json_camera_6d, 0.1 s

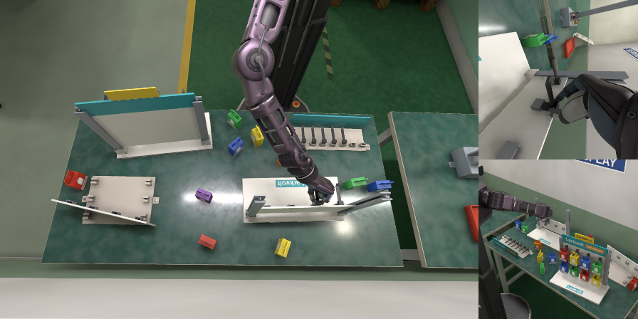R 247 133 761, 3 87 49, 100 -4 2, 3, tips 14 28 104, 14 51 105, 6 38 53, -9 36 47, -18 35 43. Base. Camera 920, 4 -34 -94
{"arm": {"position": [0.247, 0.133, 0.761], "rotation": [-0.042, -0.491, 0.870, 0.999, -0.044, 0.023], "gripper": 0.003, "thumb": [0.014, 0.028, 0.104], "index": [0.014, 0.051, 0.105], "middle": [0.006, 0.038, 0.053], "ring": [-0.009, 0.036, 0.047], "little": [-0.018, 0.035, 0.043]}, "base": [0.000, 0.000, 0.000]}

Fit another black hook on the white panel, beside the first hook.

{"arm": {"position": [0.247, 0.135, 0.768], "rotation": [-0.041, -0.490, 0.871, 0.999, -0.043, 0.023], "gripper": 0.000, "thumb": [0.017, 0.051, 0.095], "index": [0.017, 0.029, 0.095], "middle": [0.006, 0.037, 0.053], "ring": [-0.009, 0.036, 0.046], "little": [-0.018, 0.035, 0.043]}, "base": [0.000, 0.000, 0.000]}
